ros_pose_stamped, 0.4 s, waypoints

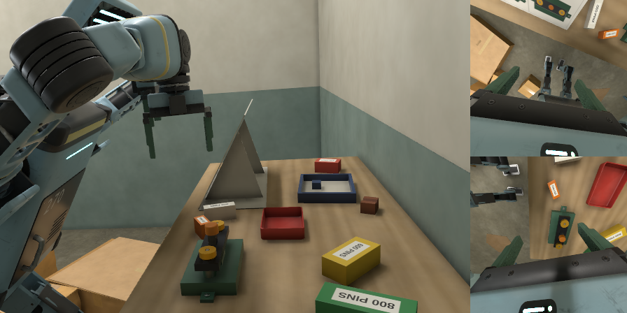R 426 -108 1091, 1 -6 -100, 98 21 0, 110. L 324 170 1123, 0 0 -100, 0 -100 0, 110. Base. Camera 529 -907 1261, 1 97 -24, 100 -3 -8
right_pose: {position: {x: 0.4262, y: -0.1077, z: 1.0907}, orientation: {x: 0.629, y: 0.777, z: -0.021, w: 0.025}}
right_gripper: {position: 0.1100}
left_pose: {position: {x: 0.3235, y: 0.1698, z: 1.1231}, orientation: {x: -1.000, y: 0.000, z: 0.000, w: 0.000}}
left_gripper: {position: 0.1100}
base: {forward: 0.0000, left: 0.0000, turn_left: 0.000}

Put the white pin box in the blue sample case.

right_pose: {position: {x: 0.4370, y: -0.0830, z: 1.0757}, orientation: {x: 0.795, y: 0.605, z: -0.036, w: 0.028}}
left_pose: {position: {x: 0.3239, y: 0.1697, z: 1.1228}, orientation: {x: -1.000, y: 0.000, z: 0.000, w: 0.000}}
